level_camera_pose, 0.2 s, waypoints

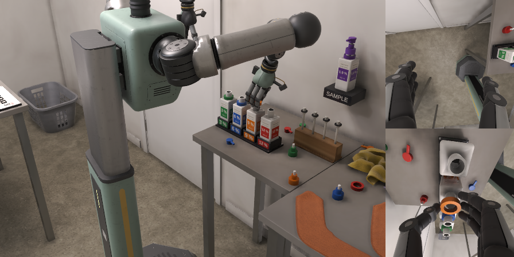R 234 696 1471, -20 96 19, -65 1 -76, 37, tips 0 -26 145, 23 25 146, 0 28 147, -23 24 147. L -36 563 1848, 0 100 0, 48 0 -88, 126, tips 0 76 145, 23 -74 147, 0 -74 147, -23 -74 147. Base. Camera 1720, -2 48 88, 100 3 0
R559674618480596519435501424037t500500500i500500500m500500500r500500500 L491641712500600500548500412126t500500500i500500500m500500500r500500500 B500500500

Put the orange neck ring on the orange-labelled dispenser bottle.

R559679618480596519435501424022t500502500m500496500
